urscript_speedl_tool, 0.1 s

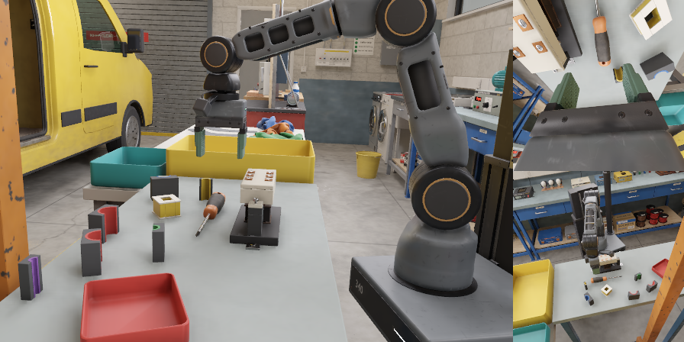R -66 168 909, 0 100 -1, -100 0 10, 72. Base. Camera 298, 1 22 97, 100 -4 0

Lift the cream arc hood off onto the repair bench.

speedl(in_tool([0.129, -0.144, -0.049, 0.03, -0.08, -0.08]), a=5)
rq_move(61)
set_base([0.000, 0.000, 0.00])
